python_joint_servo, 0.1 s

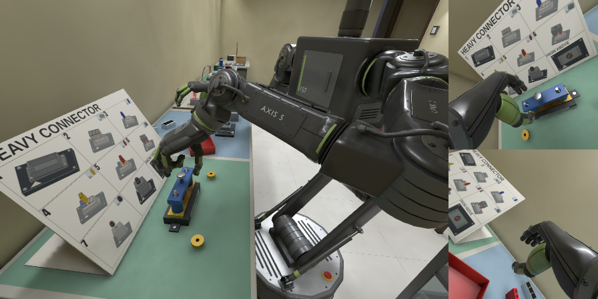R joints 3 25 4 138 -164 67 -172, 472 -261 164, 59 -5 -81, 81 13 58, 51, tips 15 14 124, 21 80 126, 4 80 125, -12 81 122, -27 83 110. L joints 75 43 -73 107 54 -73 48, 534 130 139, 2 -1 -100, -96 27 -2, 51, tips 15 -13 125, 24 -80 126, 6 -79 125, -10 -40 66, -22 -39 59. Torso joints 388. Base. Camera 552 530 427, -26 -82 -51, -96 28 2
right.servo_j([0.053, 0.428, 0.075, 2.415, -2.862, 1.171, -3.004])
right.gripper.move(0.051)
right.move_thumb(0.015, 0.014, 0.124)
right.move_index(0.021, 0.080, 0.126)
right.move_middle(0.004, 0.080, 0.125)
right.move_ring(-0.012, 0.081, 0.122)
right.move_little(-0.027, 0.083, 0.110)
left.servo_j([1.313, 0.749, -1.280, 1.868, 0.940, -1.267, 0.841])
left.gripper.move(0.051)
left.move_thumb(0.015, -0.013, 0.125)
left.move_index(0.024, -0.080, 0.126)
left.move_middle(0.006, -0.079, 0.125)
left.move_ring(-0.010, -0.040, 0.066)
left.move_little(-0.022, -0.039, 0.059)
torso.move(0.388)
base.move(0.000, 0.000, 0.000)

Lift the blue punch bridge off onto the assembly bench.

right.servo_j([0.054, 0.429, 0.075, 2.416, -2.861, 1.173, -3.004])
right.gripper.move(0.052)
right.move_thumb(0.015, 0.013, 0.124)
right.move_middle(0.004, 0.081, 0.125)
left.servo_j([1.297, 0.703, -1.290, 1.836, 0.939, -1.213, 0.765])
left.gripper.move(0.046)
left.move_thumb(0.015, -0.016, 0.125)
left.move_index(0.024, -0.077, 0.126)
left.move_middle(0.006, -0.076, 0.125)
left.move_ring(-0.010, -0.041, 0.065)
left.move_little(-0.021, -0.040, 0.059)
